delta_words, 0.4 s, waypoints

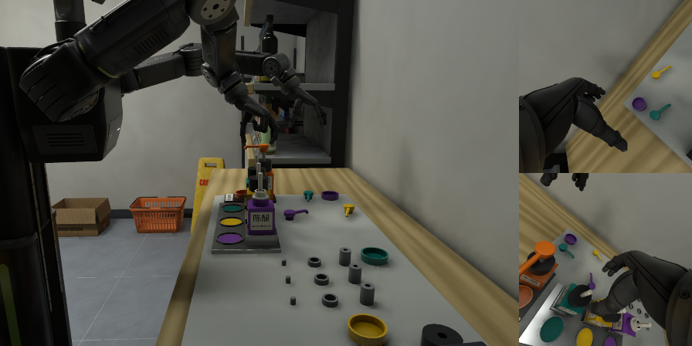R -3 144 955, 0 100 0, 100 0 -8, 60, tips 12 3 104, 20 75 106, 5 75 105, -8 34 54, -18 33 49. L 145 125 1131, 1 100 0, -98 0 19, 81, tips 13 10 103, 18 -89 104, 3 -90 105, -11 -90 102, -24 -88 86. Base. Camera 1217, 0 24 97, 100 0 0

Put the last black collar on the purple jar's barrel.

R left 1 away 2 tipaway 0 close 1t500500500i500500500m500500500r500499502l500500500 L away 2 tipaway 0 B500496498
